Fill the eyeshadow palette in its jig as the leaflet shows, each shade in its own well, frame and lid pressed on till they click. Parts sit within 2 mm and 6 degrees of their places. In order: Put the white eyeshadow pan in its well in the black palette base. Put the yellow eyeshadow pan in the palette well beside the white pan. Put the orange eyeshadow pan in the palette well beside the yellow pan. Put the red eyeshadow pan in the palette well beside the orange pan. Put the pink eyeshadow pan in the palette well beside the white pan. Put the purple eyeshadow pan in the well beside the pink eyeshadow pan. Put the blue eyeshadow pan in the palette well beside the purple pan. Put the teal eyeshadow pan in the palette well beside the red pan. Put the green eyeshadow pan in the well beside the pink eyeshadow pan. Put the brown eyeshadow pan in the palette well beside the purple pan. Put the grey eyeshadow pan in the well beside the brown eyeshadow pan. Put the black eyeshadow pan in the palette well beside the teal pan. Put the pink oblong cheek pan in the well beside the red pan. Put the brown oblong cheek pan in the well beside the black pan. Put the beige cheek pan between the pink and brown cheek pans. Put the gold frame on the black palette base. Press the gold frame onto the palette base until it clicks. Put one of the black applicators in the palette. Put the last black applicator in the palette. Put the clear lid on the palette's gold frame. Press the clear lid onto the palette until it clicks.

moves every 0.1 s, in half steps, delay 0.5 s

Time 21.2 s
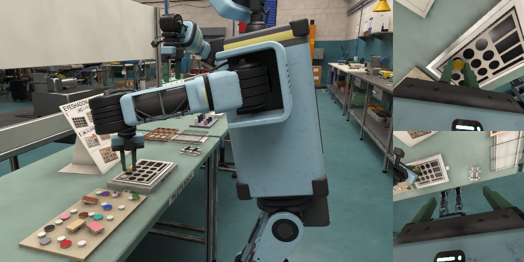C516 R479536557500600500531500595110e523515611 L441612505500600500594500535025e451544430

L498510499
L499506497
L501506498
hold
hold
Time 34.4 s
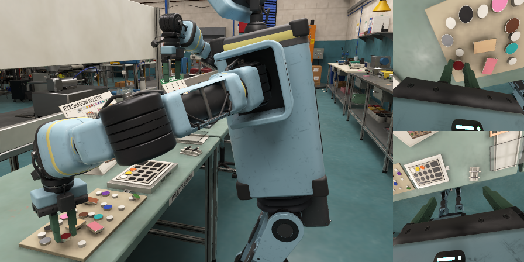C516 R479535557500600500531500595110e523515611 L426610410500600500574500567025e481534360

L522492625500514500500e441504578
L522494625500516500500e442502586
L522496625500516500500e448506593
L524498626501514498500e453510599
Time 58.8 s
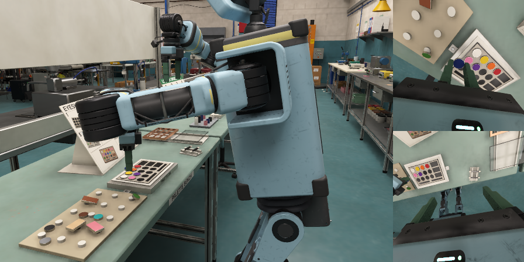C516 R479535557500600500531500595110e522515611 L448603491500600499474501597025e451543418

L499520502502500501500
hold
hold
hold
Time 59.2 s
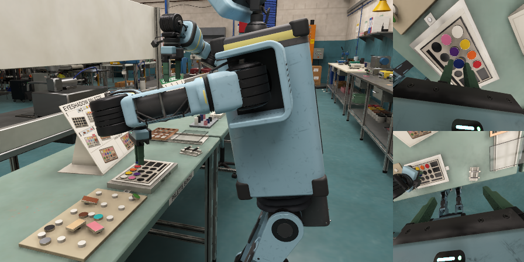C516 R479536557500600500531500595110e522515611 L452610510500600499454501589025e452547434

hold
hold
hold
L498506499
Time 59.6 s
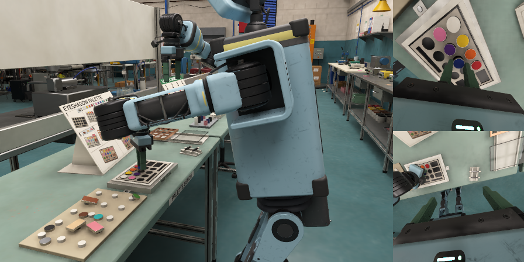C516 R479536557500600500531500595110e523515611 L452612511500600500454500589025e453548435

L499512497
L501512498
L501508498
L502506501
L502504501
L502502501
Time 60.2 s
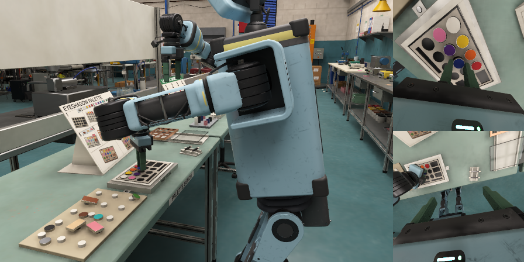C516 R479536557500600500531500595110e523515611 L452614510500600500454500589025e453549434

hold
hold
hold
hold
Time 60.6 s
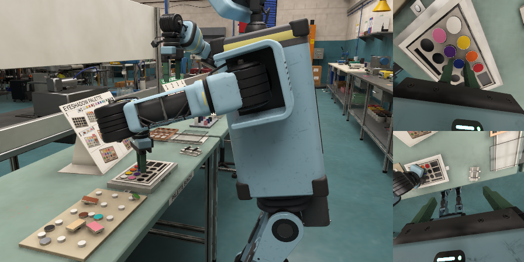C516 R479536557500600500531500595110e523515611 L452615510500600500454500589025e453550434

hold
hold
L500502500500500500506
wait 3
L498488499
L499468494
L493454474
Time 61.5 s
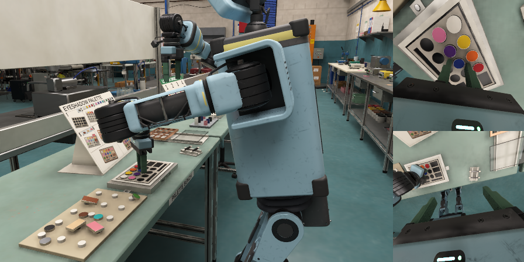C516 R479536557500600500531500595110e523515611 L452615510500600500454500589031e453550434

L488450442500504500500
L481456410498508499503
L475470390500512500500e499472393
L475484380500514500500e508476383
L476492378498514499500e520482384
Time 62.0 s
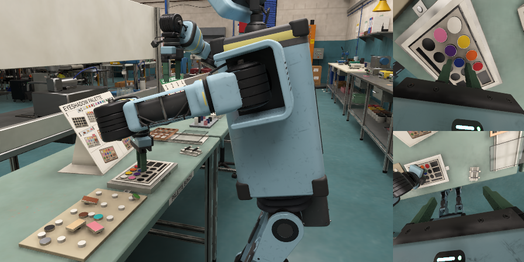C516 R479536557500600500531500595110e523515611 L452610508500600500454500589031e452547432

L474498377498514499500e530486387
L474502377498514499500e539486391
L474508377498512499500e544488397
L475510380500512500500e552488405
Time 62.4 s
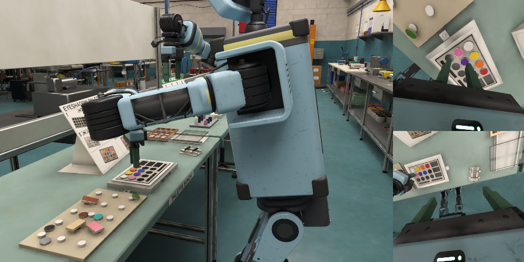C516 R479536557500600500531500595110e522515611 L448603489499600500460500592034e452541409

L476520385500512500500e554492416
L478526396500510500500
L483536421498506499500
L491540456
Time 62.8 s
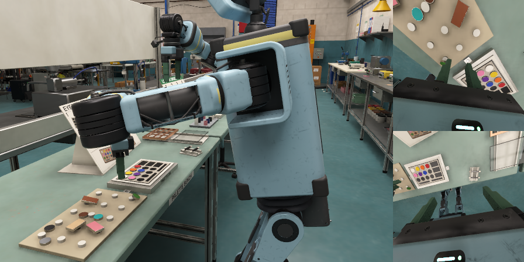C516 R479536557500600500531500595110e523515611 L442602462500600500470500595034e460538385

L495532482
L499516494
hold
hold
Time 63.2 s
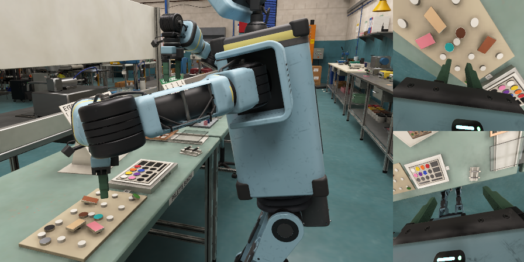C516 R479536557500600500531500595110e523515611 L437607439500600500477500597034e471538370

hold
hold
hold
hold
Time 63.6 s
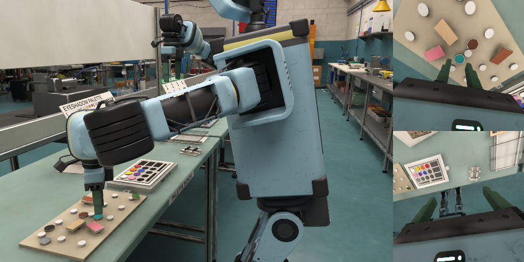C516 R479536557500600500531500595110e523515611 L436613435500600500478501598034e472539370

L499512502
L496524502
L497528501
L499524502
L500514500502502501500
L500504500
hold
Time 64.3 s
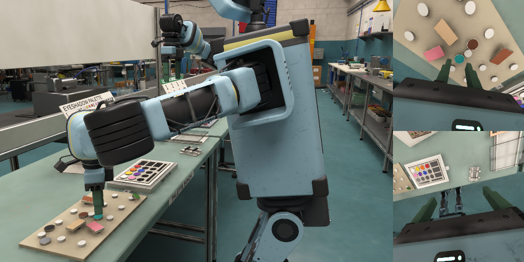C516 R479536557500600500531500595110e523515611 L436615435500600499478501597034e471540370

hold
L500500500500500500489
hold
hold
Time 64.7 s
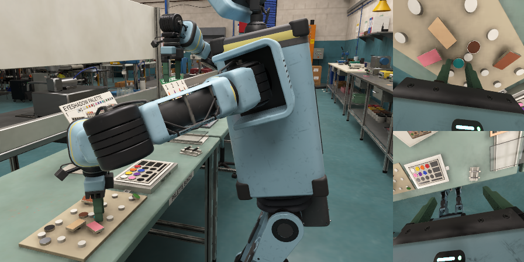C516 R479536557500600500531500595110e523515611 L436618435500600500479500598034e471541371

hold
hold
hold
L500482500
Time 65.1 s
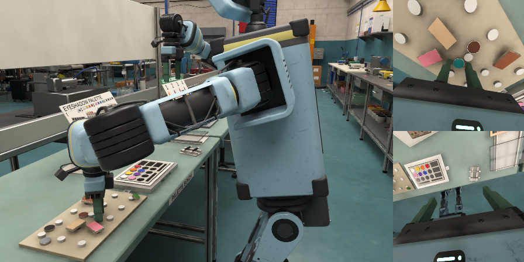C516 R479536557500600500531500595110e523515611 L436618435500600500479500598025e471541371

L501460506
L507448533500498500500
L514448565498496499500e468486534
L519456594498492499500e453492560
L524470612500490500500e447502575
L526482619500488500500e448510588
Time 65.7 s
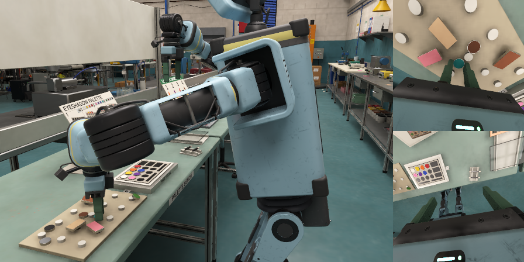C516 R479536557500600500531500595110e523515611 L436616435500600500479500598025e471540370

L528488620500488500500e452512598
L525488620500488500500e459510605
L527494622500488500500e465512609
L527498622500486500500e475512613
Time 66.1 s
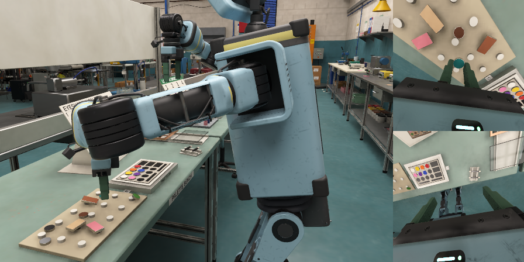C516 R479535557500600500531500595110e523515611 L439605451500600500474500597025e462538382

L527500622502486501500e484512614
L528504620502488501500e493510615
L528512617500490500500e501514614
L522522604500492500500e509518602
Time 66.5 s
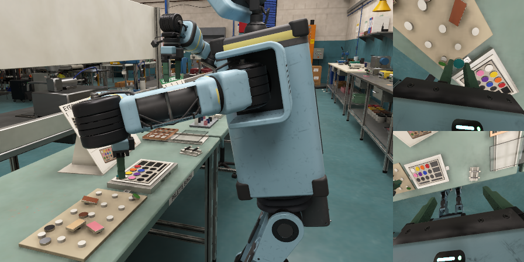C516 R479535557500600500531500595110e522515611 L446603480500600499465501593025e453541404

L518532584502494501500e515520582
L512540551e514520550
L506538521
L501524503
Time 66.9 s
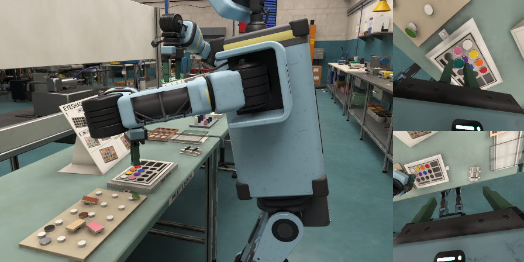C516 R479536557500600500531500595110e522515611 L451604503500600499457501590025e451544430

L498508499
hold
hold
hold
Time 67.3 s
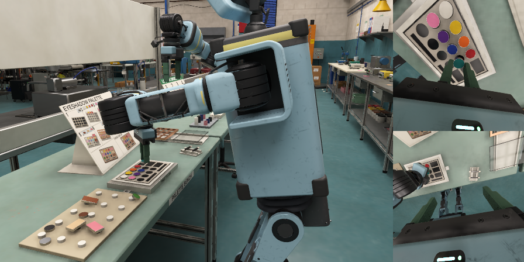C516 R479536557500600500531500595110e522515611 L454612519500600499453501588025e454548443

hold
hold
L501506498501500498500
L502512497
L503512499
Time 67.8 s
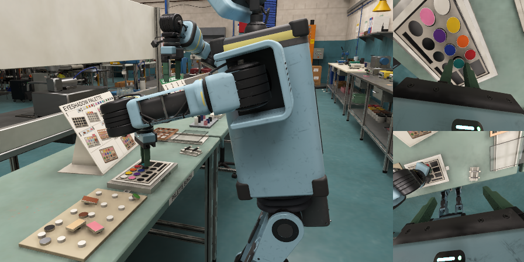C516 R479536557500600500531500595110e522515611 L454613519500600500453500589025e454548443

L502508501
L502506501
L502506501
hold
hold
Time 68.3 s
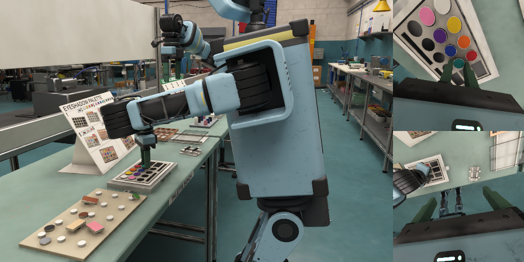C516 R479536557500600500531500595110e522515611 L455615518500600500453500589025e454550442

hold
hold
hold
hold
